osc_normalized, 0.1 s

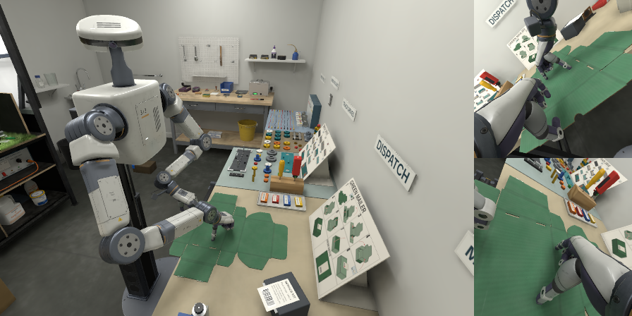R 398 -13 12, 1 1 -100, 51 86 1, 74, tips 14 -15 122, 14 105 124, 6 44 75, -10 40 66, -22 39 60. L 232 38 37, 26 -4 -96, -95 15 -26, 29, tips 16 -17 107, 16 -78 107, 6 -44 74, -10 -40 66, -21 -39 60. Base. Camera 592 -765 812, -15 87 -47, 98 17 1

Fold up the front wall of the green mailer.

[0.000, 0.000, 0.000, 0.000, 0.000, 0.000, -0.50, 0.000, 0.006, -0.002, 0.000, 0.000, 0.000, 0.000, 0.000, 0.000, 0.000, 0.000, 0.000, 0.000, 0.000, 0.000, -0.012, -0.005, -0.031, -0.004, -0.041, -0.023, 0.39, 0.000, 0.000, 0.000, 0.000, 0.000, 0.000, 0.000, 0.000, 0.000, 0.000, 0.000, 0.000, 0.000, 0.000, 0.000, 0.000, 0.000, 0.000]
